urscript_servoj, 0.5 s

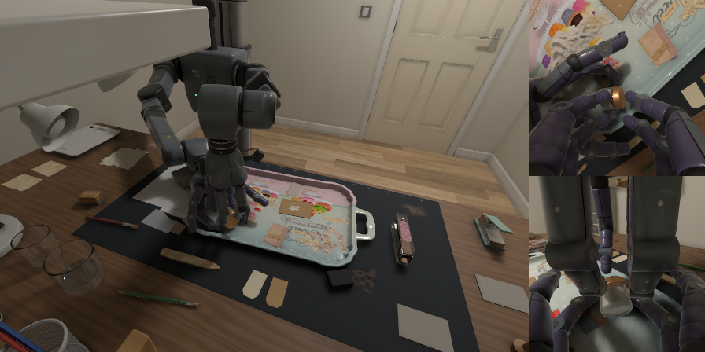R joints 80 -20 -81 31 -111 12 -84, 793 459 34, 63 74 -24, 76 -65 0, 151, tips 22 -98 172, 22 94 173, -22 21 171, -22 -42 175. L joints 93 29 -41 19 -137 107 28, 793 454 64, 0 -2 -100, 71 70 -1, 22, tips 22 21 176, 22 -20 176, -22 -20 176, -22 20 176. Torso joints 325. Camera 1192 692 506, -76 -27 -59, -35 94 3
servoj([1.3902, -0.3443, -1.4208, 0.5472, -1.9455, 0.2075, -1.4576]) # right
rq_move(0) # right
set_thumb([0.022, -0.098, 0.172]) # right
set_index([0.022, 0.094, 0.173]) # right
set_middle([-0.022, 0.021, 0.171]) # right
set_ring([-0.022, -0.042, 0.175]) # right
servoj([1.6283, 0.5070, -0.7169, 0.3304, -2.3946, 1.8754, 0.4938]) # left
rq_move(217) # left
set_thumb([0.022, 0.021, 0.176]) # left
set_index([0.022, -0.020, 0.176]) # left
set_middle([-0.022, -0.020, 0.176]) # left
set_ring([-0.022, 0.020, 0.176]) # left
set_torso([0.325])

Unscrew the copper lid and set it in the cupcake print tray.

servoj([1.3895, -0.3457, -1.4208, 0.5439, -1.9423, 0.2078, -1.4636]) # right
rq_move(1) # right
set_middle([-0.022, 0.024, 0.171]) # right
set_ring([-0.022, -0.041, 0.174]) # right
servoj([1.7618, 0.4177, -0.7474, 0.1182, -2.4650, 1.8297, 0.1920]) # left
rq_move(160) # left
set_thumb([0.022, 0.038, 0.176]) # left
set_index([0.022, -0.038, 0.176]) # left
set_middle([-0.022, -0.038, 0.176]) # left
set_ring([-0.022, 0.038, 0.176]) # left
